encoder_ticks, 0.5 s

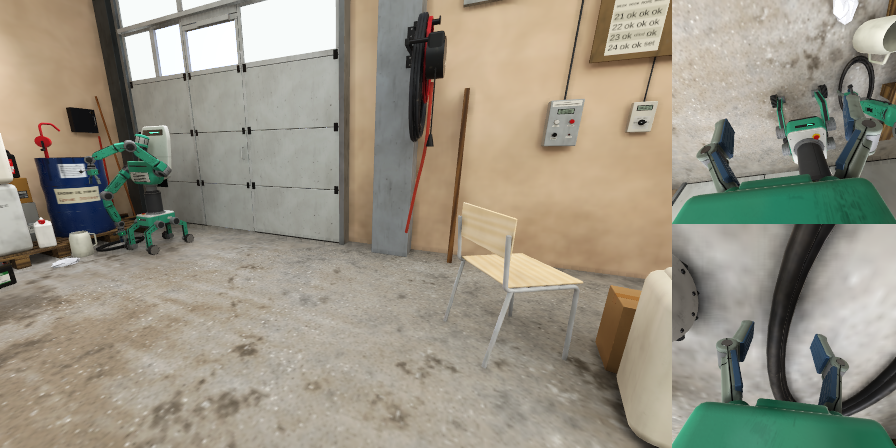R joints 48 10 6 66 -11 16 3, 199 -350 67, -1 1 -100, -7 -100 -1, 70. L joints 139 -9 29 76 -14 -64 34, 544 45 786, 0 0 -100, 0 -100 0, 116. Torso joints 26. Base. Camera 2038 3124 1068, -89 -39 -25, -40 92 0
2599,2166,2113,2796,1923,2233,2078,70,3624,1947,2381,2918,1883,1324,2439,116,26,0,0,2048

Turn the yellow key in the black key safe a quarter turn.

2672,2287,2198,2974,1937,2250,2146,89,3625,1947,2381,2918,1883,1324,2439,116,25,0,0,2048
